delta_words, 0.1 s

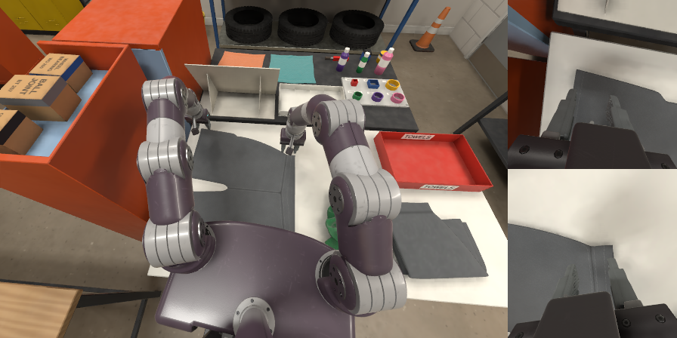R 155 733 519, 1 100 10, 100 0 -9, 43. L -239 733 656, 3 96 29, 100 0 -10, 44. Base. Head 12 60. Camera 811, 0 87 50, 100 0 0

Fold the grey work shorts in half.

R left 1 down 5 L right 1 down 3 away 3 B500500500 E499500
